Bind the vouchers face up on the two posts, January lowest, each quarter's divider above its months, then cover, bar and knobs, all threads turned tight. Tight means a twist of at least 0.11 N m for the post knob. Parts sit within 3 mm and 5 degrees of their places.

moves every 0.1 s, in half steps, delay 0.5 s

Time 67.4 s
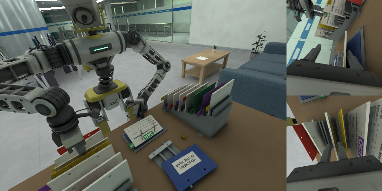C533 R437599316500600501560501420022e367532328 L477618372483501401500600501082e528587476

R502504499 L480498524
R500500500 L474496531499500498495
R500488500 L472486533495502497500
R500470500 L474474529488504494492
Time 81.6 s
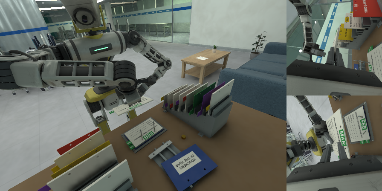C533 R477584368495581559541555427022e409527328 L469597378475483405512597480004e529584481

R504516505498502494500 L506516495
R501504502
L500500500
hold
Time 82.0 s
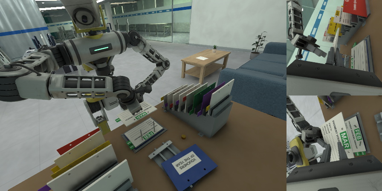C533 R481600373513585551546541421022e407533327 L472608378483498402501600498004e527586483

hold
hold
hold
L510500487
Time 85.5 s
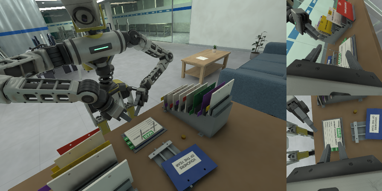C533 R471595352540586531569494428025e378529326 L478609386467522408487595527078e538568490

R484486467486492483500 L541462506531514516500
R484486467486492483503 L547460501533512515491
R482486465487490484500 L553458493536508512500
R482484465487490484500 L555456486536504507493
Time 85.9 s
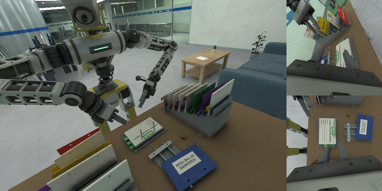C533 R467592344549583526572478434025e368530327 L486601389452535420480585549060e545551491

R484484464488492482500 L559456475537498501500
R484484467488492482500 L562458465537494495495
R484484467487490484500 L560462456535488489500
R484486467487490484500 L560468454533484486496
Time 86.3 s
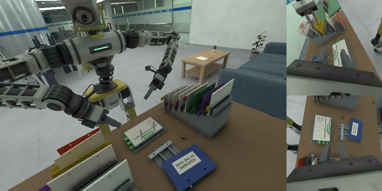C533 R463589337558578522572462442025e360532330 L495593390439546435476567570042e547541490

R486488470487492484500 L560472454530482483500
R487488474489494486500 L561474458529482482500e506462441
R489490480493494488500 L564480468528480480500
R490492482495496491500 L568484479526480479497
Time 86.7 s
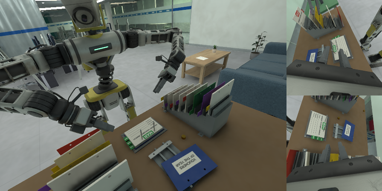C533 R460585329567572519570447452028e352534334 L509583384441563449475545586030e550536481

R493494488495496494500 L569488490526482481500
R495496491 L572494500528482480500
R499498496499498498500 L577498509528482480500
L581498517528482480500
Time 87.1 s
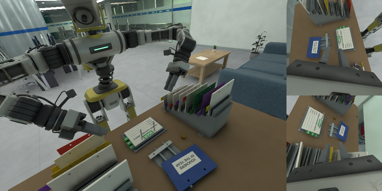C533 R456582323574566517566436461028e348535336 L522577374457580459467528590026e552529467

L584504527528482480500
L583506536525482480500e496478485
L578508539523482481500e497484493
L569508537520486484500e498492491
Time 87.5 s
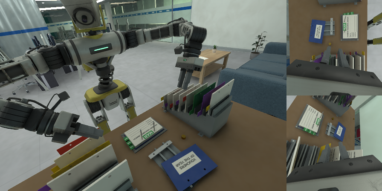C533 R455581320576563517564432464028e347536337 L538575373475593472458515589023e551524460

L551508528517490489500
L534504519511494491500
L516502510
L505502503502498499500
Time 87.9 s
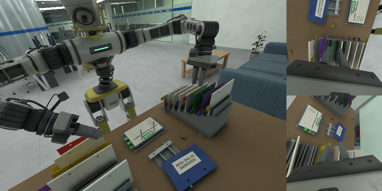C533 R455581320576563517564432464028e347536337 L556575379492599489447505585023e550520456

hold
hold
hold
hold
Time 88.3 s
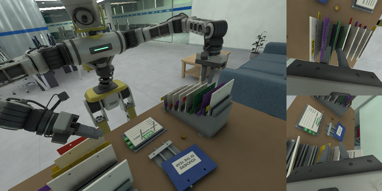C533 R455581320576563517564432464028e347536337 L566577385500600500441500581023e550519455

R502500506497500497500 L499514498
R504500512495500494503 L499532496
R510500518494500489500 L500554497
R514498527490498485500 L500564500
R519498536486498480500 L500558500
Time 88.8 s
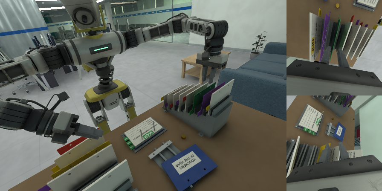C533 R455581320576563517564432464028e347536337 L567577385500600500441500581023e550519455

R521500542484498477500e494502505 L500540500500500500477
R522500544483496475500 L500518500
R524496545483496475503 L500502500
R523498548483496475500
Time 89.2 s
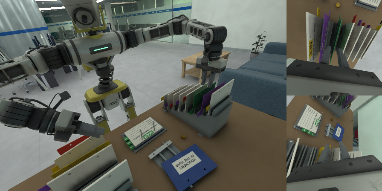C533 R457581324580559515560427467031e345536338 L566586385500600500441500581023e551524454

R523498548481496474503 L500500500
R523498548481498474500 L500498500
R522498549483498475500 L500492500
R522496549483496475500e515532496 L500480500
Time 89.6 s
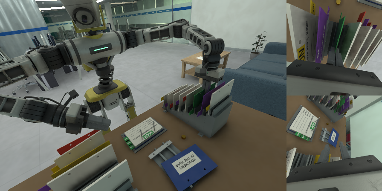C533 R462581333588545510547414479031e344538339 L566592385500600500441500581001e551526454

R521498548483496475500 L500466500
R521498548481498474500 L500444500
R522496549483498473503 L497424500
R520498550484496474500 L484410493503498503500
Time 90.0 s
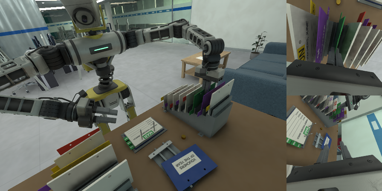C533 R467580343596529507529405492036e346542338 L566592385500600500441500581001e551525454

R519498549483496475500 L466406484505496506500
R521498548483496475500 L437420474512496511500
R519498549483496475503 L415440468518494516500e476464439
R519498549483498475500 L401460470523492522500
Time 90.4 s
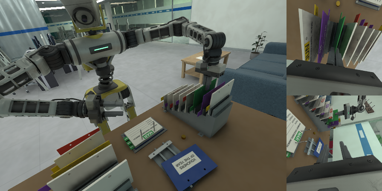C533 R471579354599510506510401506036e351550337 L566583385500600500441500581001e550521455

R519498549481498474500e546540499 L393470476525492524500
R520498550481496474500 L394480483526490525500
R519498552483496475500 L396488489526490528500
R518500550483498475500 L398494492526490528500
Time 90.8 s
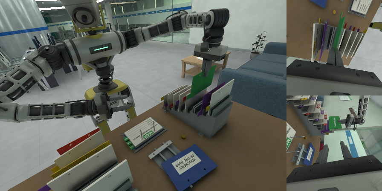C533 R476579365599492509490402519042e359559336 L556564380493600506439491579001e547513446

R518498550483498475503 L399498497527490527500
R518496550483496475500 L402498497527490527500
R520494543484496477486 L403500499524492527500
R525482524488498482500 L412506502520492522500e490516478
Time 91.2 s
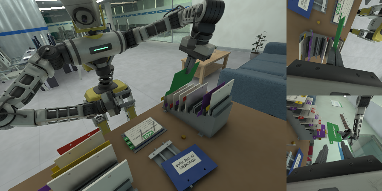C533 R480578376596474514471410532042e369569337 L533558376474594524438465570001e542512433

R529472504491498489493 L424512508517494517500
R526472494 L448518512512496511500
R516480492 L470520511
R508490494500500500500 L488512507
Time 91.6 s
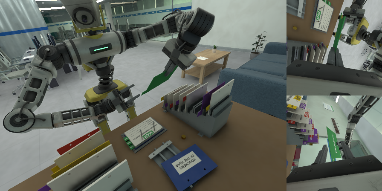C533 R484578387589459520454422542044e379577340 L511557375454580539443440556001e538517425

hold
L500500500
R500502500500500500476
hold
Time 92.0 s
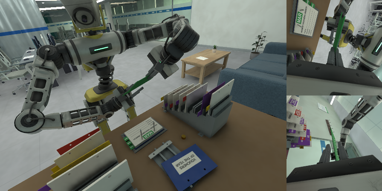C533 R490572388585453524448428546024e384576339 L496560377444570545448428546001e538520423

R500500500
hold
L500500500500500500529
hold
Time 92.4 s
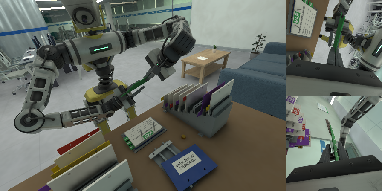C533 R490572388585453524448428546024e384576339 L495561377444570545448428547001e538520424

hold
hold
R498502501
R492510506503502503500
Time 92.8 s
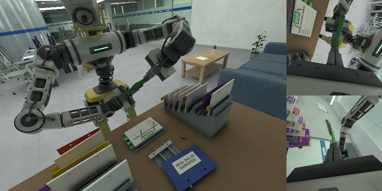C533 R490572388585453524448428546001e384576339 L495561377444570545448428547001e538520424

R485522510507502505500e491508508
R477536513512504508500e484516513
R473548514517508515500e475524520 L500502500
R475552507521508519500e470524524 L496512498496500501500
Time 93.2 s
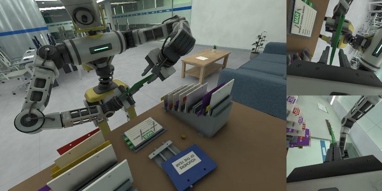C533 R490572388585453524448428546001e384576339 L495561377444570545448428547030e538520424

R483550498525510521500e472520523 L490526498490498500497
R488550492526510523500 L485544497485496497500
R490548488526510523500 L481560495479496496500
R490548488526510523500 L474578493473494496500
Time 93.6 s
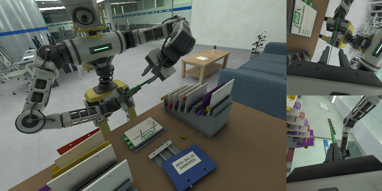C533 R486579390589458516455421541001e380580342 L495562377444570545448428547030e538520424

R488548489526510523500 L470590491468492495495
R488550489525510524500 L470594491467492494500e517524527
R490550488525510524500 L471590493467494494500
R493552485522510521500 L472580491471494496500
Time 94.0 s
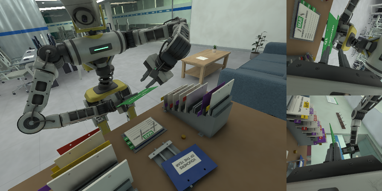C533 R482590389596472503472408527001e375583346 L492571377444575536446435553027e541523426

R497552484518508516500 L478566492475494497500
R503544485513506510500 L485548494480496498500
R506532488507502505500 L489530496489498499497
R505516493 L494516499494498499500
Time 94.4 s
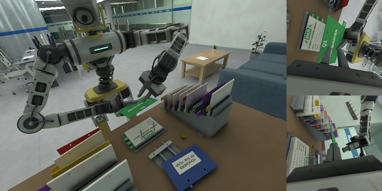C533 R480601386599490491491401510001e370585350 L485591375447583514441451564022e544529431

hold
R500500500
hold
hold
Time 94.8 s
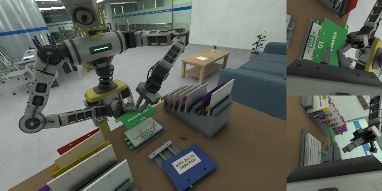C533 R480611383599500487500400500001e370587351 L482602374448585500438462569022e545534433

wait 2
R508502488 L509498511499502496500
R515504477 L519498523501502492500
R518508478 L532496543500504487500
R515514483 L546492560499506480500
R508516491e513502497 L558490574498508476500
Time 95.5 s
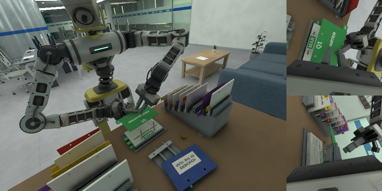C533 R480612383599500487500400500001e370587351 L481603374448585499438463569019e545535434

R502518499e510502500 L567490582500508474500e518464576
R498520501 L574490584500508474500e515470588
R498518501 L577492582500508474500e510480592
R500510500 L581496578500508474500e504490594
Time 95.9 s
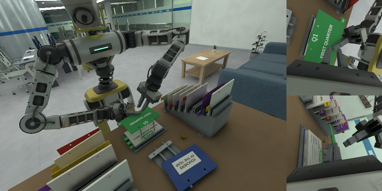C533 R483613379599500487500400500001e372587350 L487602381455589500437468571019e548530441

L585496576500508477500e497498598
L586498572500508477500
R500500500 L587500566501506479500
L582502557500506482500
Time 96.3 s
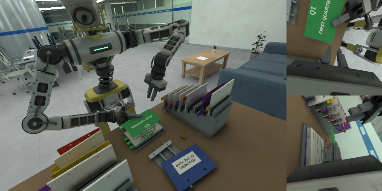C533 R484617378599500487500400500001e374587351 L502600398473596500436482575019e551524460

L573504549501504486500
L555502536501502489500
L535502521499502493500
L518500509
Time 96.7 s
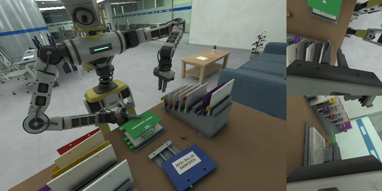C533 R484618378599500487500400500001e374588351 L520599414490599500438494578019e550526482

L505500503
L500500500502500499500
hold
L500500500
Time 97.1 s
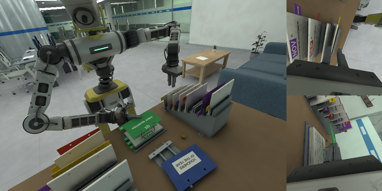C533 R484618378599500487500400500001e374588351 L534599424499600500440499580019e546530494

R500500500500502500526 L500502500
L502514499
R500500500500500500540 L503532497498502501500
R502500499500500500524 L502552499
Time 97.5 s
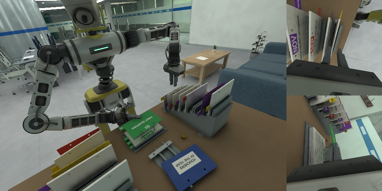C533 R484618378599500487500400500001e374588351 L535599424500600500440500580019e546530494

R502500499500500500535 L500564500
L500558500
R498500501 L500540500500500500481
R495498507 L502518499
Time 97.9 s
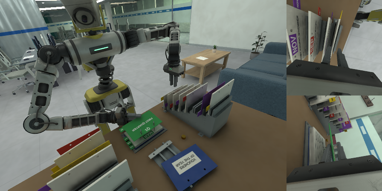C533 R484618378599500486500400500041e374588351 L536602424500600500440500580019e546530493

R492498512 L503504497
R488500517
R483498524
R478494530499498498500 L500500500
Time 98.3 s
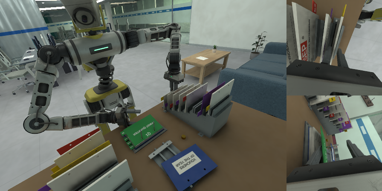C533 R484618378599500486500400500077e374588351 L536614424500600500441500581015e548532490

R478486533495498497495 L500496500
R489474524490496490500 L500486500
R502464512486494486496 L500470500
R509460505483494485500 L500450500
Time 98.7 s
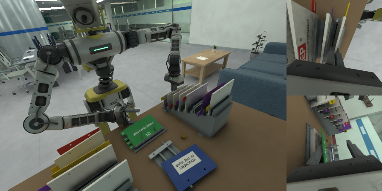C533 R482618381599500486500400500077e372589352 L536615424500600500441500581004e548532489

R509460505483494485497 L500432500
R508460504483492485500e515490483 L492416496501500502500
R508460504483492485496e515488483 L483408488504498502500
R508460504483494485500e513490487 L465412477508498507500
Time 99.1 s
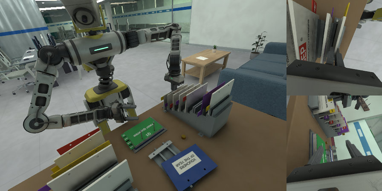C533 R479613387599494489495400505068e371589353 L536613424500600500441500581004e547532491

R507458505483494485497 L450422464513496513500
R507460505483492485500 L442430454515494516500
R508460504483492485496 L440438445518494519500
R509460505485494484500 L441444437519492520500e505454395
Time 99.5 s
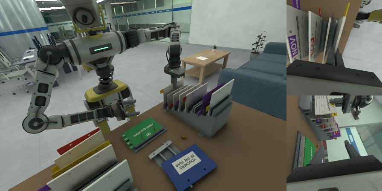C533 R480605388598482495483403518061e373587350 L535597423499600500440499580004e547529493

R508460507485494484496 L445448432523492522500e497458392
R507460505483494485500 L450454429525492524500e490472392
R507460505483492485496 L453460430523490525500e484484397
R507460505483492485500 L458466429523490525500
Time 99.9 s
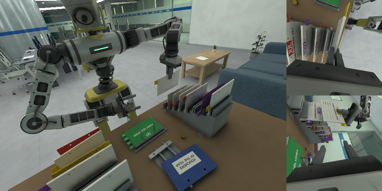C533 R482596389596471504471409529054e375584347 L524580415490599510439486578004e550520475

R508462504483494485490 L462468428523490522500
R514460499487494487500 L465470428523490522500
R519458492491496492492 L465470431522492524500
R520464486493498495500 L462480443520492522500
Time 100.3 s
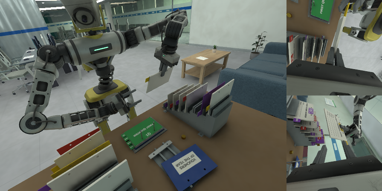C533 R484587390591461512460417538046e379582344 L512569400472592526439462569004e548513451

R517472486497498497496 L462492459517494517500
R512482490 L471506483510496510500
R509488492 L480514501
R506494498 L489510506
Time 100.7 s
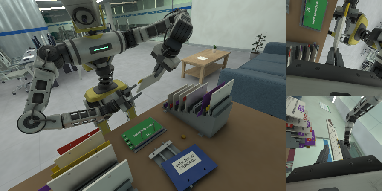C533 R486578390586454521450426545028e382579341 L504561384454579539443439555004e541515431

hold
hold
R500502500500500500476
hold
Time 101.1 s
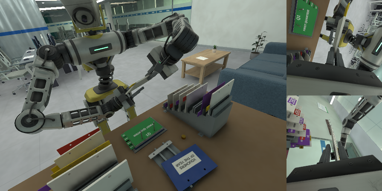C533 R490572387585453523448428546024e384577339 L496561377444569546448428546004e537518423

hold
R499500498 L500500500
L500500500500500500526
hold
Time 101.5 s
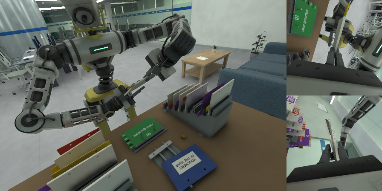C533 R490572387585453523448428546024e384577339 L496561377444570545448428546004e538518423

R500500500
hold
R498500501
R492510506501502502500e497502500
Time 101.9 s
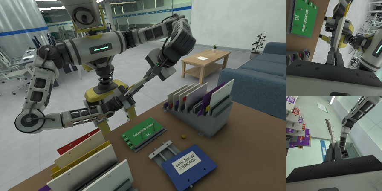C533 R490572387585453523448428546004e384577339 L496561377444570545448428546018e538518423

R486522511505504506500
R477534513510504510500
R473546514516506513500 L498502501498500501500
R477552506522508518500 L494512499496498501500e503496503
R483552498525510521500 L492526499492498499497
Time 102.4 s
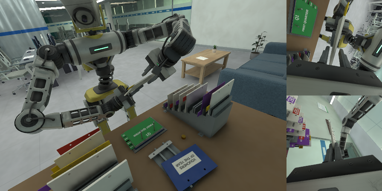C533 R490573388586454523449427546004e384577339 L496561377444570545448428546030e538518423

R487550490526510523500 L486544496485498497500
R488548489525510524500 L479562494479496496500
R490546488525510524500 L474578493473494496500
R490548488526512523500 L471590493468492495495
